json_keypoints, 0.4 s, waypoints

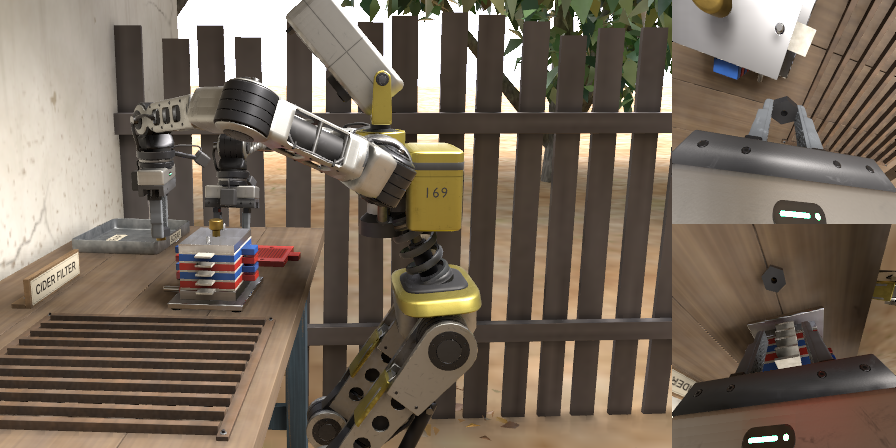R 360 -48 90, 2 20 -98, -99 13 0, 48. L 469 152 161, 0 0 -100, 0 100 0, 30. Base. Camera 164 1500 461, -2 -98 -21, -100 2 0
{"right": {"points": [357.0, -72.3, 207.1, 393.6, -52.7, 89.4, 325.8, -44.1, 89.6]}, "left": {"points": [469.6, 152.4, 280.5, 469.0, 177.6, 160.5, 469.1, 127.3, 160.5]}, "base": [0.0, 0.0, 0.000]}

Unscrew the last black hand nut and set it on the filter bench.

{"right": {"points": [357.3, -71.6, 207.1, 393.8, -52.5, 89.4, 326.0, -43.9, 89.6]}, "left": {"points": [503.0, 162.4, 246.9, 510.0, 169.2, 126.9, 495.8, 155.1, 126.9]}}
